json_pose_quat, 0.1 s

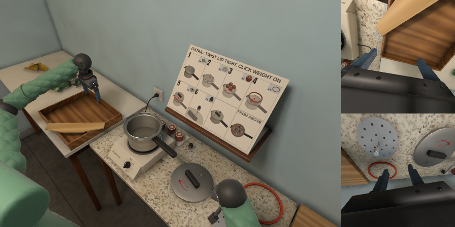R 588 -380 950, 36 5 -93, -14 99 0, 51. L 607 508 1021, 0 0 -100, 0 100 0, 110. Camera 173 -434 1716, 58 48 -66, 64 -76 1
{"right": {"position": [0.588, -0.380, 0.950], "rotation": [0.183, -0.067, 0.981, 0.013], "gripper": 0.051}, "left": {"position": [0.607, 0.508, 1.021], "rotation": [0.001, 0.000, -1.000, 0.001], "gripper": 0.110}}

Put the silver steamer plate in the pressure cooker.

{"right": {"position": [0.581, -0.424, 0.929], "rotation": [0.222, -0.079, 0.972, 0.018]}}
